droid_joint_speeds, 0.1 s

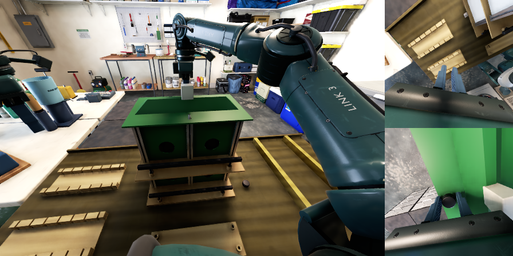R joints 118 13 -113 44 -60 99 134, 593 -156 377, 0 0 -100, -96 27 0, 35. L joints 120 46 -99 84 -70 105 -16, 486 267 380, 0 0 -100, -83 -56 0, 14. Torso joints 488. Base. Head -18 35. Camera 113 -27 562, 78 -25 -58, -30 -95 0

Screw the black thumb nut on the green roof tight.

[-0.08, 0.01, 0.22, -0.03, -0.18, 0.09, -2.06, 0.60, 0.00, 0.00, 0.00, 0.00, 0.00, 0.00, 0.00, 0.88, 0.000, 0.000, 0.000, 0.00, 0.00, 0.00]
